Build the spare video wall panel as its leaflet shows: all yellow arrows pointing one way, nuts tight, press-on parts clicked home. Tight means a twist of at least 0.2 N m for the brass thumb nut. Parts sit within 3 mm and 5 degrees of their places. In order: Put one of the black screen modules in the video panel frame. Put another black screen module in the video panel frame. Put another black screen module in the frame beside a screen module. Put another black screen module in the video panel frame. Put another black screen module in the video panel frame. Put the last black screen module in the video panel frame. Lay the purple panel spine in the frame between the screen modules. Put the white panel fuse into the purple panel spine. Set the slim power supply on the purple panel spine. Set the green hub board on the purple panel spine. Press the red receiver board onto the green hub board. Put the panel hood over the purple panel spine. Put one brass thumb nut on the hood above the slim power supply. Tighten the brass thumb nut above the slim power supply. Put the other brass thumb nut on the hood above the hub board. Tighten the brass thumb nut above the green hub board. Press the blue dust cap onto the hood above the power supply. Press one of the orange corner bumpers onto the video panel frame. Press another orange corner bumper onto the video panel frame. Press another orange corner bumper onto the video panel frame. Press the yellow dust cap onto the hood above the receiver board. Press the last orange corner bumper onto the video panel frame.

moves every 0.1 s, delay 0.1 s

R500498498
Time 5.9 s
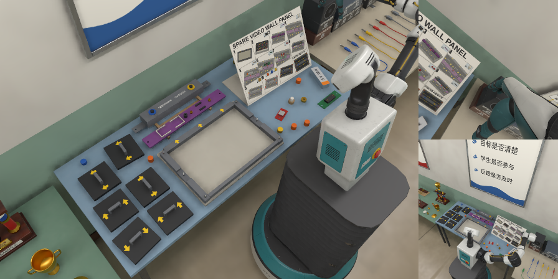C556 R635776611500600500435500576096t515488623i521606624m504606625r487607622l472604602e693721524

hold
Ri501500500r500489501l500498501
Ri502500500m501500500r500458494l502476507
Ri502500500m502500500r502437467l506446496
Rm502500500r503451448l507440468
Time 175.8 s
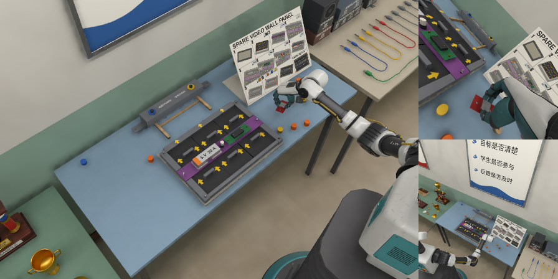C556 R574820512500600500417500556020t515529624i524564626m507565625r490541558l479540553e640782435

R458496472500507500500r500501499l500501499
R457498471500507500500
R458499471500507500500
R458498471500507500500r499501499l500501499
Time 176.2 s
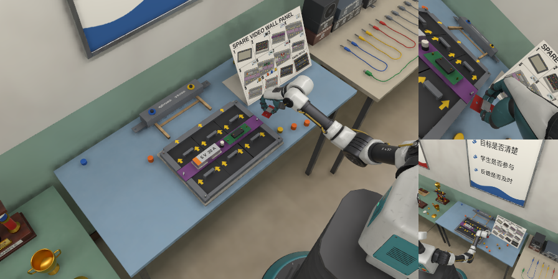C556 R556819501500600500423500564020t515529624i524564626m507565625r490541557l478541552e624786425

R459498471500506500500
R458498471500506500500
R460498472501507500500
R462498474501506500500
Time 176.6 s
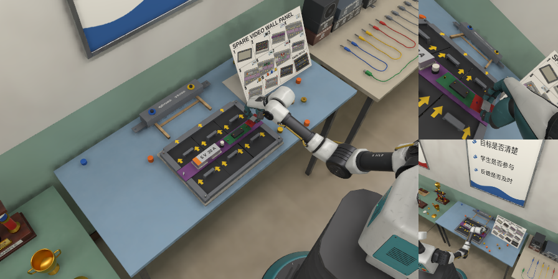C556 R538819489500600500429500571020t515529624i524564626m507565625r490542556l478542551e608786414

R469500478500505500500
R479503485500504500500
R490504492
R497502496
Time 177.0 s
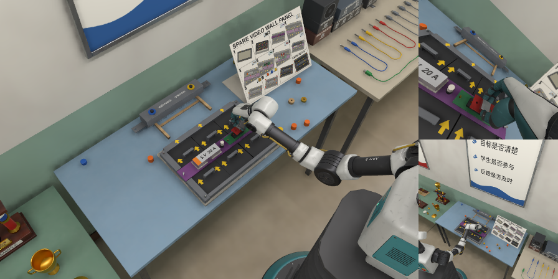C556 R527820482500600500435500576020t515529624i524564626m507565625r490542556l478542551e600783409

hold
hold
hold
R500502499499502500500
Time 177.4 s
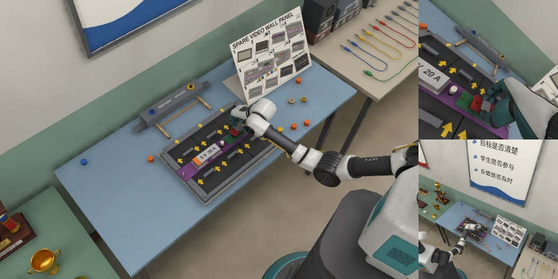C556 R526821481500600500435500576020t515529624i524564625m507565625r490542556l478542551e600783409

R500506500498504500500
R500505500498503500500
R500503499
R500501499
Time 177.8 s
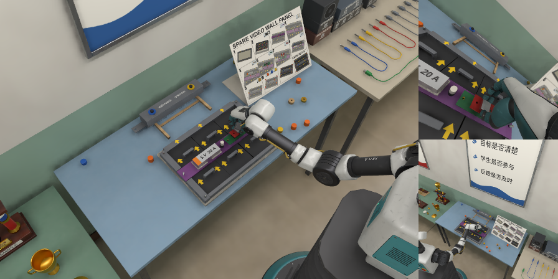C556 R526823482500600497437502578020t515529624i524564625m507565625r490542556l478542551e599783409

R500501499
R500501499
R500501499
hold
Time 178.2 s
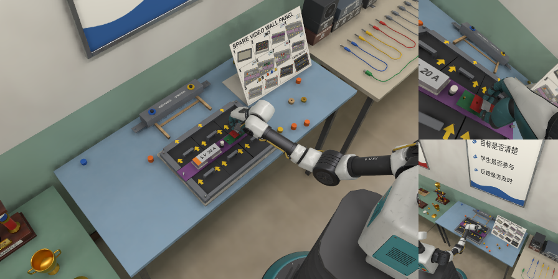C556 R526824482500600497437502578020t515529624i524564625m507565625r490542556l478542551e599783409

hold
R501503498
R501506498
R501509498
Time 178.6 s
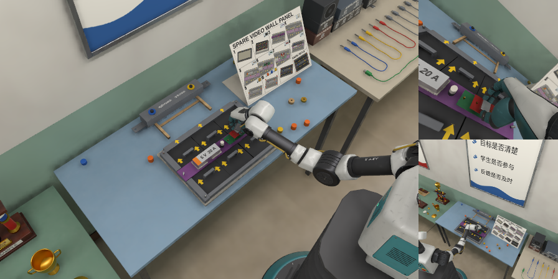C556 R526825482500600498437501578020t515529624i524563625m507564625r490542556l478542551e600783409

R501511498
R501513498t503511498r500501500
R501514498
Rt501512497i499495499
